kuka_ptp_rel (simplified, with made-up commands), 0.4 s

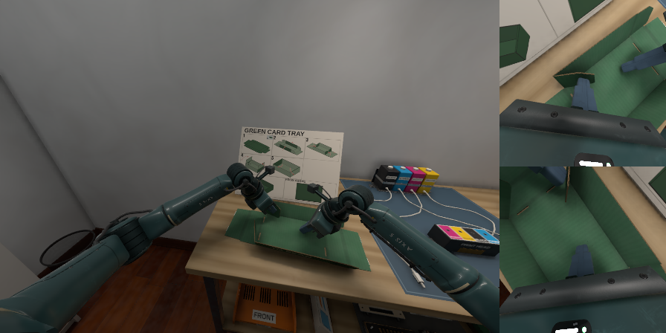R joints 53 31 -53 93 -114 77 -16, 534 -78 17, 23 44 -87, 90 -44 2, 0. L joints 58 24 -56 87 -119 72 -4, 574 34 46, 34 -46 -82, -81 -59 -1, 0. Torso joints 308. Base. Camera 117 19 464, 86 18 -48, 21 -98 0

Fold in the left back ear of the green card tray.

R: GRIP(0.3)
L: PTP_REL {A1 -2.23, A2 1.20, A3 -1.19, A4 6.96, A5 -2.76, A6 0.59, A7 5.52}
